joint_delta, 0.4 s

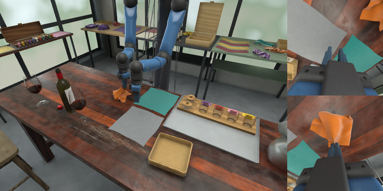R joints -31 19 86 0 -105 46, 480 25 73, 0 -1 -100, -26 -97 1, 2. L joints 2 24 82 0 -106 -64, 579 229 101, 0 0 -100, -88 -47 0, 24. Torso joints 721. Base. Camera 1207 756 724, -64 -49 -59, -60 80 -1

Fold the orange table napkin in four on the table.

R523501523503478355501
